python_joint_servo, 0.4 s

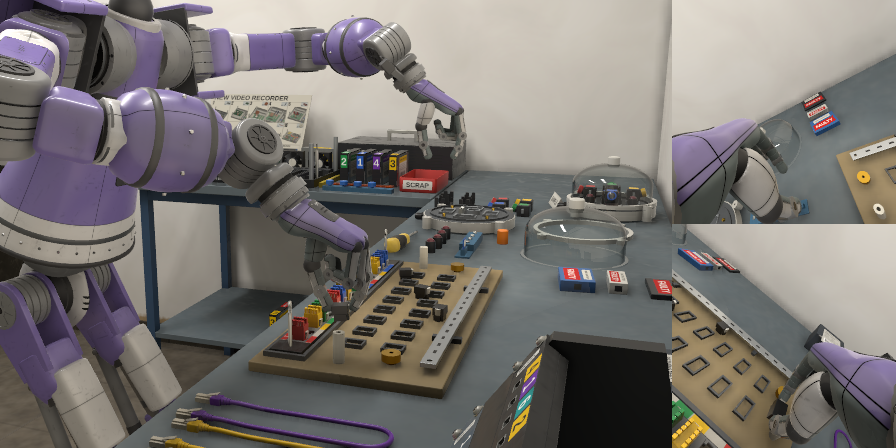R joints 91 63 -91 118 36 -55 64, 499 -208 85, 6 0 -100, 99 14 6, 9, tips 15 29 124, 15 62 125, 7 44 65, -10 41 57. L joints 118 71 -96 114 60 -71 62, 516 319 219, 0 0 -100, -97 -25 0, 19, tips 15 -23 125, 15 -70 125, 6 -43 74, -10 -40 66. Torso joints 470. Base. Camera 797 -1075 384, -32 92 -21, 94 33 0
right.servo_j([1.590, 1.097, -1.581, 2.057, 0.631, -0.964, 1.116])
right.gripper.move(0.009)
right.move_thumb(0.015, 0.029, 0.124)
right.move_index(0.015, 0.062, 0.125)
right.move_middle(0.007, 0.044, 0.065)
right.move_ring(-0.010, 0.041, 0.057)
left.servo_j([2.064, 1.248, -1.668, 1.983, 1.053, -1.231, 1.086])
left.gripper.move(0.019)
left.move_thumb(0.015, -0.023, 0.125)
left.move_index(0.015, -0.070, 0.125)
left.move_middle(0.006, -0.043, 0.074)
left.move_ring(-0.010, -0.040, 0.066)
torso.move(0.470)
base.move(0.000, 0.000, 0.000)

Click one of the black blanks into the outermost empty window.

right.servo_j([1.479, 1.034, -1.609, 2.266, 0.396, -1.262, 1.469])
right.gripper.move(0.000)
right.move_thumb(0.016, 0.041, 0.120)
right.move_index(0.017, 0.051, 0.121)
right.move_middle(0.007, 0.045, 0.063)
right.move_ring(-0.010, 0.042, 0.056)
left.servo_j([2.060, 1.246, -1.671, 1.981, 1.050, -1.228, 1.089])
left.move_thumb(0.015, -0.023, 0.124)
left.move_middle(0.006, -0.044, 0.073)
left.move_ring(-0.010, -0.041, 0.065)
torso.move(0.472)
